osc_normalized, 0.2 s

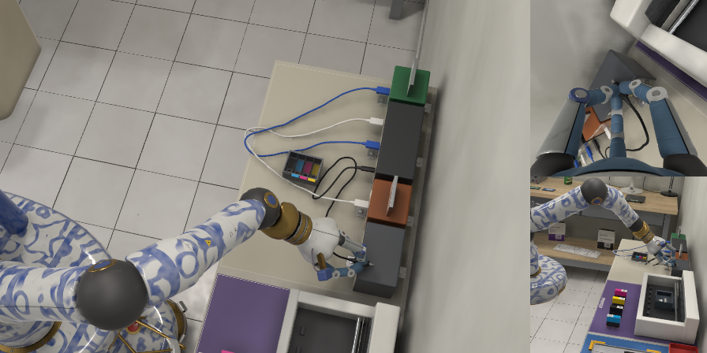R 617 350 104, 75 15 -64, -63 -15 -77, 3, tips 0 -7 143, 11 3 145, -11 3 145. Base. Camera 649 -55 1303, -21 37 -90, 91 41 -4

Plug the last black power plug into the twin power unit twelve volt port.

[-0.002, -0.003, -0.011, -0.010, 0.029, 0.000, 1.00, 0.000, -0.007, 0.002, 0.048, 0.001, 0.019, -0.052, 0.004, 0.025, 0.000, 0.000, 0.000]
